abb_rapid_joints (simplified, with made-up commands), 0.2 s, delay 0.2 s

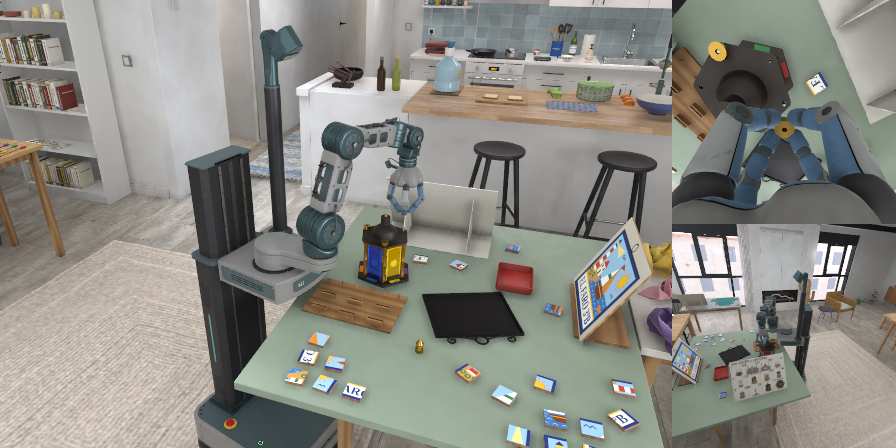R joints -9 -66 11 94 1 75 49, 323 386 1047, 0 0 -100, 90 43 0, 19, tips 0 -18 157, 19 0 157, 0 20 157, -19 0 157. Torso joints 588. Base. Camera 1039 -1070 1801, -51 73 -45, 82 57 0
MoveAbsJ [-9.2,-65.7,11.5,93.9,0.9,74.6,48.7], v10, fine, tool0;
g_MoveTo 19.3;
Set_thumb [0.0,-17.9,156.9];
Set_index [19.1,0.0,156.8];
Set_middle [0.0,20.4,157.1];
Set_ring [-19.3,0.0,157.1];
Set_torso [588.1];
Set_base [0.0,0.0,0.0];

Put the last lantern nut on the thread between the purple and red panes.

MoveAbsJ [-7.8,-67.0,13.2,98.4,0.0,68.1,49.1], v100, fine, tool0;
g_MoveTo 4.4;
Set_thumb [0.0,-8.4,152.1];
Set_index [5.4,0.0,150.0];
Set_middle [0.0,5.7,149.9];
Set_ring [-4.6,0.0,149.9];
Set_base [-0.1,0.0,0.0];
